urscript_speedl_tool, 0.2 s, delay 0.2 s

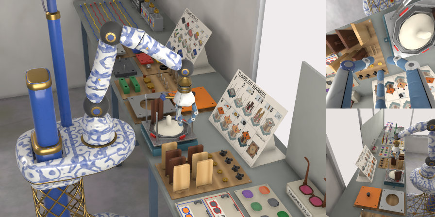R 91 1146 1741, 0 100 -1, 50 1 86, 34, tips 0 -25 147, 22 13 146, -22 13 147. Base. Camera 1349, 0 53 85, 100 0 0

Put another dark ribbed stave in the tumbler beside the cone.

speedl(in_tool([-0.106, -0.144, 0.039, -0.02, 0.02, -1.48]), a=5)
rq_move(193)
set_thumb([0.000, 0.000, 0.000])
set_index([0.000, 0.000, 0.000])
set_middle([0.000, 0.000, 0.000])
set_base([0.000, 0.000, 0.00])
